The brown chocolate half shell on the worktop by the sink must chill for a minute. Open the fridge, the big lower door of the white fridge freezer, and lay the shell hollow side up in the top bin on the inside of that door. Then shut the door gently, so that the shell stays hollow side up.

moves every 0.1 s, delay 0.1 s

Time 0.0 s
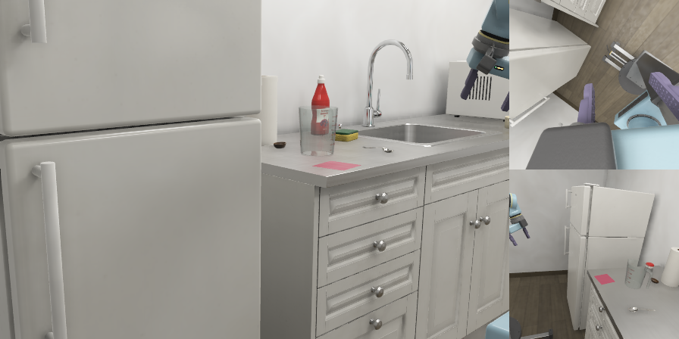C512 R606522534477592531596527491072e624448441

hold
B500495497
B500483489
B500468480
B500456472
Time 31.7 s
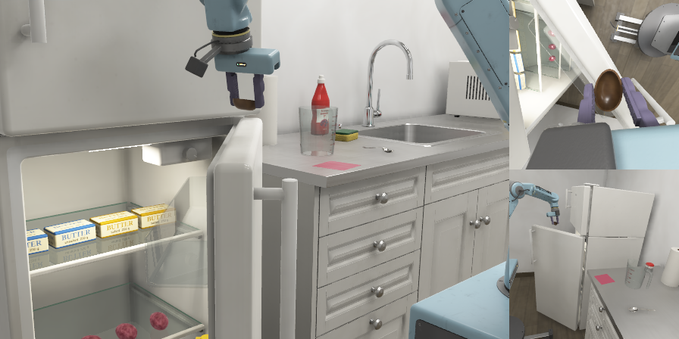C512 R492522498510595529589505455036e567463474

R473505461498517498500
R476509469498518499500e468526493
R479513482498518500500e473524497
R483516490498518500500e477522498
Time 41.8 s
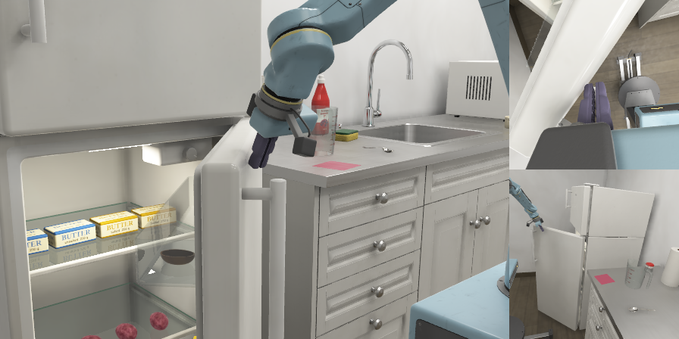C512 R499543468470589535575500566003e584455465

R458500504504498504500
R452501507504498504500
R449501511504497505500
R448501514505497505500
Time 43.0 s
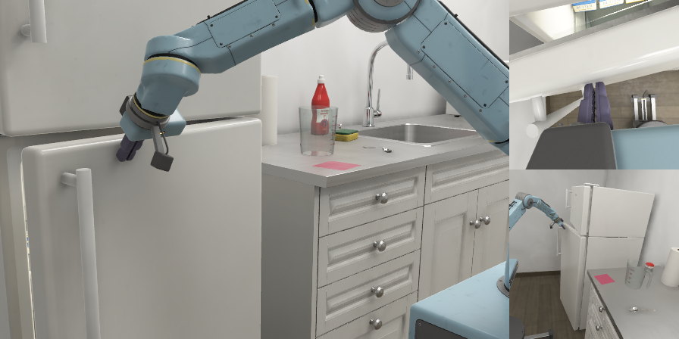C512 R443543488450573546568500574003e547479469

R484500513502499502500e490512508
R486500512502499502500
R489500510
R491500508501499502500
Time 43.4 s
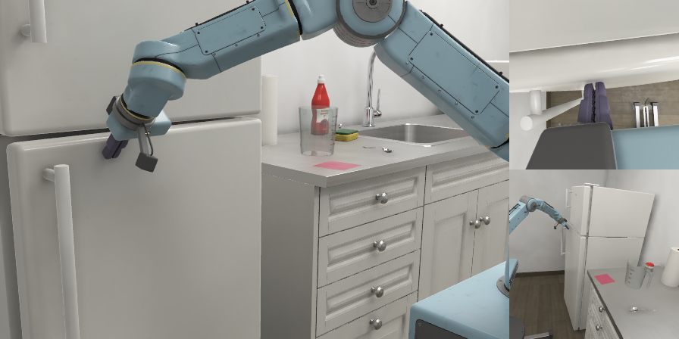C512 R436543493447570548567499575003e543484473

R493500507
R494500507501500501500
R495501505
R495500504
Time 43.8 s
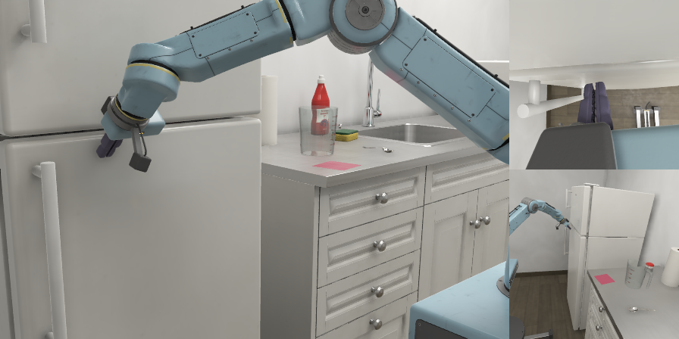C512 R433544496446569548566500575003e541487474

R496499504500500501500
R496500504501499501500
hold
R498500502
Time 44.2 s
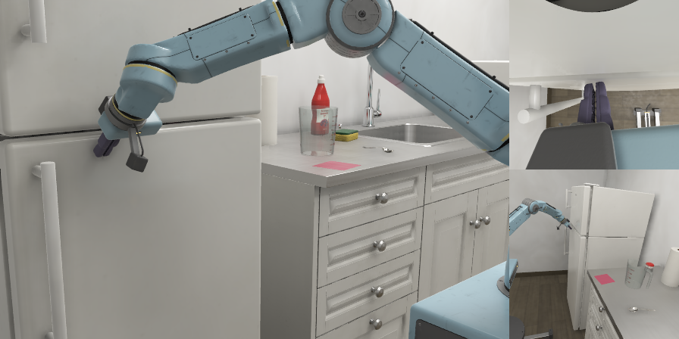C512 R432543497445568548566500576003e540488475

hold
hold
R507496495498499498540
R516492488496497495540
R527487479494495493540
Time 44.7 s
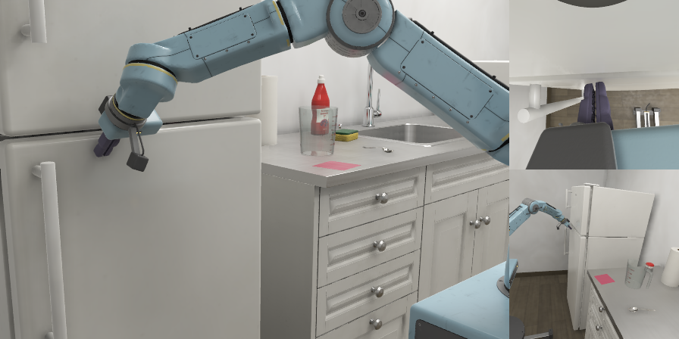C512 R433543497446570547565500576004e540487475

R533485475493495491540
R535484474493495490534
R533486474493495490500
R527489480494496491500
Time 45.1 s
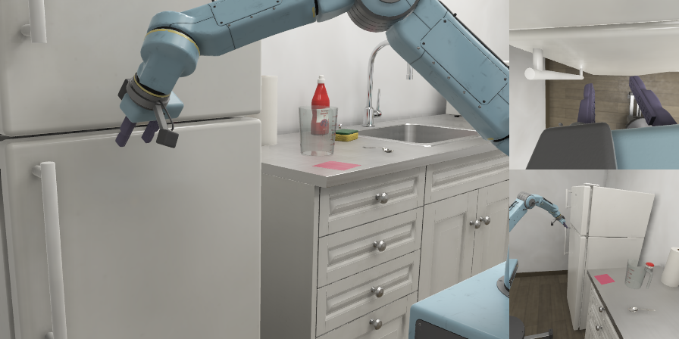C512 R446537487452580536560500580054e550477476

R519492486495497494500
R509496493497498497500
R503499498
hold
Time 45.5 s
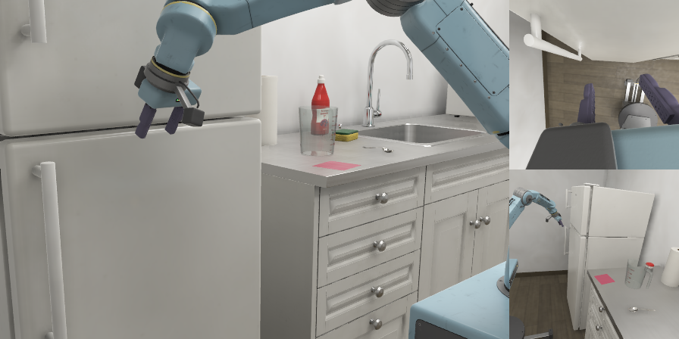C512 R455533481458586528556500583060e556472476

hold
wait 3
R500500499
hold
hold
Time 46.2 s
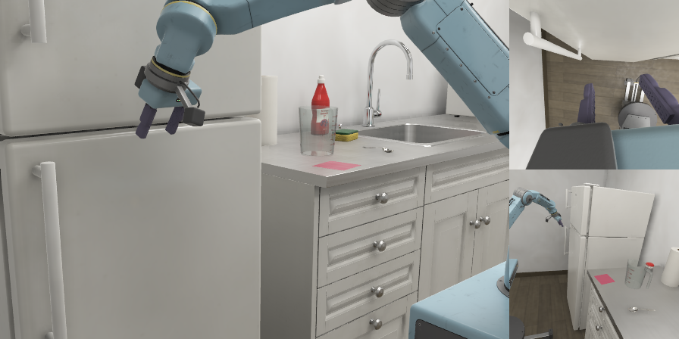C512 R455533480458586528556500583060e556472476

hold
hold
hold
hold
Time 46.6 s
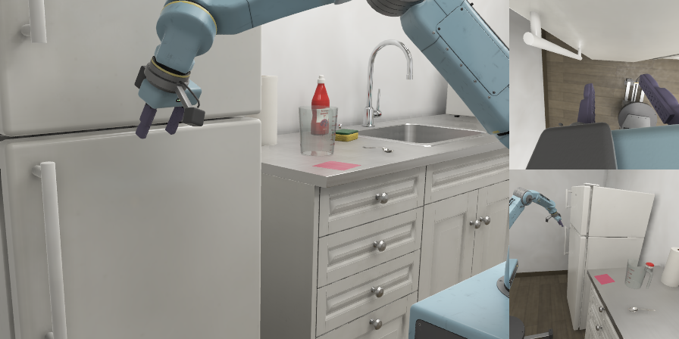C512 R455533480458586528556500583060e556472476

hold
hold
hold
hold
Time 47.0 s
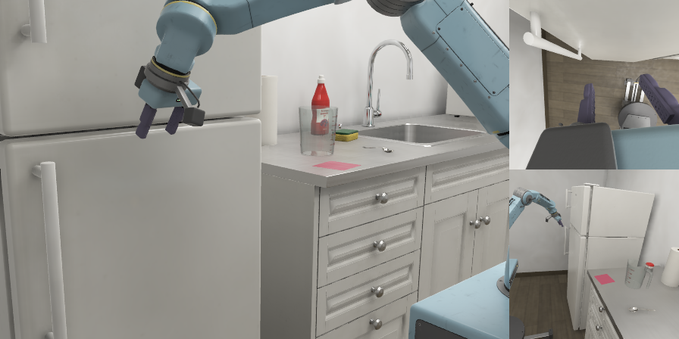C512 R455533480458586528556500583060e556472476

hold
hold
hold
hold
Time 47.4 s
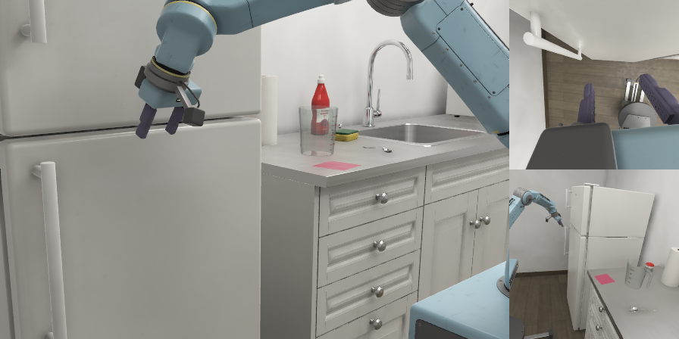C512 R455533480458586528556500583060e556472476

hold
hold
hold
hold
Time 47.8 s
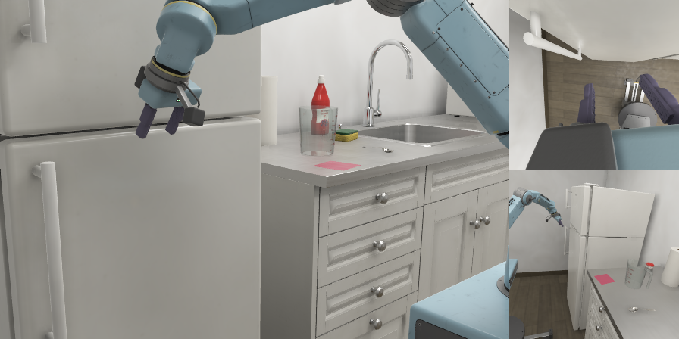C512 R455533480458586528556500583060e556472476

done
